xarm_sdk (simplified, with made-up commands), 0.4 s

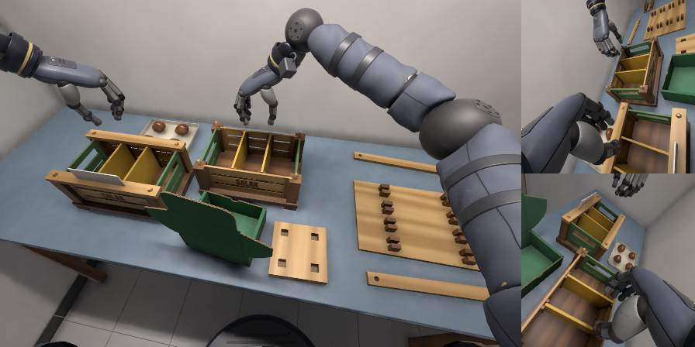R 603 6 228, -7 -8 -99, 20 98 -9, 48, tips 15 15 125, 21 78 126, 4 78 125, -12 79 122, -28 81 109. L 540 341 285, 0 0 -100, -54 84 0, 24, tips 15 -27 124, 21 -67 126, 4 -66 125, -12 -67 122, -27 -69 109. Base. Head 0 52. Camera 126 1 606, 62 0 -78, 0 -100 0
right.set_servo_cartesian([602.9, 6.2, 227.6, -174.7, -2.9, 168.2])
right.set_gripper_position(426)
right.move_thumb(15.1, 15.0, 124.6)
right.move_index(21.4, 78.3, 125.8)
right.move_middle(3.8, 77.9, 125.0)
right.move_ring(-12.5, 78.7, 121.8)
right.move_little(-27.7, 81.2, 109.4)
left.set_servo_cartesian([540.4, 340.9, 284.9, -179.9, 0.2, -147.1])
left.set_gripper_position(212)
left.move_thumb(15.2, -27.3, 124.3)
left.move_index(20.8, -66.6, 125.6)
left.move_middle(3.9, -65.9, 125.4)
left.move_ring(-12.3, -67.2, 121.7)
left.move_little(-27.2, -69.4, 109.5)
base.move(0.0, 0.0, 0.0)
head.move(0.0, 51.6)

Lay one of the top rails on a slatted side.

right.set_servo_cartesian([614.4, -106.9, 255.1, -176.0, -2.5, 146.3])
right.set_gripper_position(424)
right.move_thumb(15.2, 15.1, 124.6)
right.move_index(21.3, 79.3, 125.6)
right.move_middle(3.9, 78.5, 125.3)
right.move_ring(-12.5, 79.1, 121.5)
right.move_little(-27.6, 81.5, 109.5)
left.set_servo_cartesian([540.5, 340.7, 285.1, -180.0, 0.2, -147.1])
left.set_gripper_position(213)
left.move_thumb(15.4, -27.2, 124.0)
left.move_middle(4.4, -65.4, 124.9)
left.move_ring(-12.4, -67.6, 121.7)
left.move_little(-27.1, -69.7, 109.5)
head.move(0.1, 51.6)
